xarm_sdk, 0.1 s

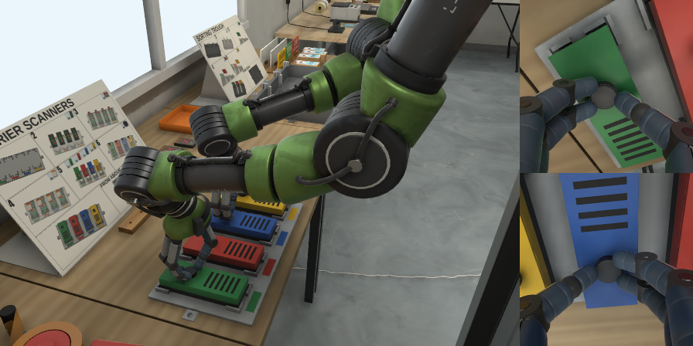R 494 -45 55, 1 3 -100, -1 100 3, 14, tips 0 -16 145, 12 14 146, -12 16 147. L 491 148 55, 2 3 -100, -53 -85 -4, 14, tips 0 16 145, 12 -16 146, -12 -15 146. Base. Camera 173 670 623, 28 -81 -52, -95 -32 0
right.set_servo_cartesian([494.1, -44.8, 55.3, 178.1, 0.6, -179.7])
right.set_gripper_position(95)
right.move_thumb(0.0, -16.0, 144.7)
right.move_index(11.5, 14.2, 146.4)
right.move_middle(-11.5, 16.1, 146.6)
left.set_servo_cartesian([491.0, 147.6, 54.7, -177.9, -0.3, -32.1])
left.set_gripper_position(96)
left.move_thumb(0.0, 15.7, 144.7)
left.move_index(11.5, -16.1, 146.3)
left.move_middle(-11.5, -15.0, 146.1)
base.move(0.0, 0.0, 0.0)

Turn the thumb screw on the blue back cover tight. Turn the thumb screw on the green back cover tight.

right.set_servo_cartesian([492.1, -45.2, 55.4, 178.4, -0.2, -213.7])
right.set_gripper_position(4)
right.move_thumb(0.0, -7.5, 141.8)
right.move_index(11.5, 6.9, 143.9)
right.move_middle(-11.5, 8.2, 143.7)
left.set_servo_cartesian([489.3, 148.1, 54.8, -178.5, 0.1, -66.1])
left.set_gripper_position(0)
left.move_thumb(0.0, 7.7, 141.7)
left.move_index(11.5, -7.9, 143.4)
left.move_middle(-11.5, -7.8, 143.3)
base.move(-0.1, 0.1, 0.0)
